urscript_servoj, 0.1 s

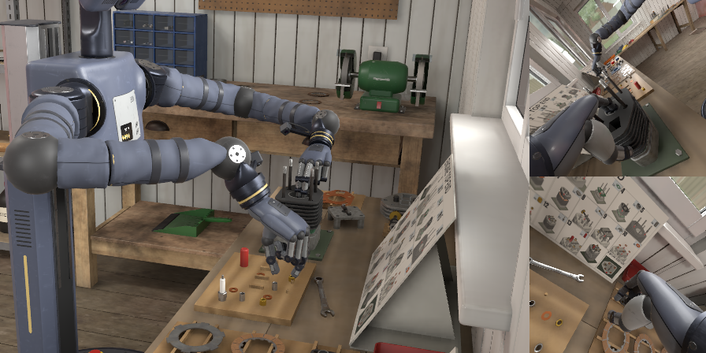R joints 89 71 -92 109 62 -61 48, 560 -347 113, 0 0 -100, 100 -5 0, 10, tips 15 29 125, 15 65 126, 7 43 74, -10 40 66, -21 39 59. L joints 69 49 -74 87 129 -62 -70, 526 127 96, -2 -35 -94, 4 94 -35, 61, tips 16 -7 124, 23 -83 125, 7 -84 126, -10 -43 56, -22 -42 51. Torso joints 581. Base. Camera 721 -1410 608, -18 94 -29, 98 20 4
servoj([1.5499, 1.2388, -1.5994, 1.8957, 1.0861, -1.0571, 0.8416]) # right
rq_move(230) # right
set_thumb([0.015, 0.029, 0.125]) # right
set_index([0.015, 0.065, 0.126]) # right
set_middle([0.007, 0.043, 0.074]) # right
set_ring([-0.010, 0.040, 0.066]) # right
set_little([-0.021, 0.039, 0.059]) # right
servoj([1.2092, 0.8533, -1.2900, 1.5265, 2.2545, -1.0817, -1.2261]) # left
rq_move(92) # left
set_thumb([0.016, -0.007, 0.124]) # left
set_index([0.023, -0.083, 0.125]) # left
set_middle([0.007, -0.084, 0.126]) # left
set_ring([-0.010, -0.043, 0.056]) # left
set_little([-0.022, -0.042, 0.051]) # left
set_torso([0.581])
set_base([0.000, 0.000, 0.0000])

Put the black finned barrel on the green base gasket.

servoj([1.5498, 1.2425, -1.5994, 1.9002, 1.0846, -1.0566, 0.8432]) # right
set_index([0.015, 0.064, 0.126]) # right
servoj([1.1856, 0.8553, -1.2785, 1.5247, 2.2653, -1.0739, -1.2494]) # left
rq_move(132) # left
set_thumb([0.019, -0.048, 0.115]) # left
set_index([0.023, -0.069, 0.124]) # left
set_middle([0.006, -0.068, 0.122]) # left
set_little([-0.021, -0.041, 0.052]) # left
set_base([0.000, 0.000, 0.0003])
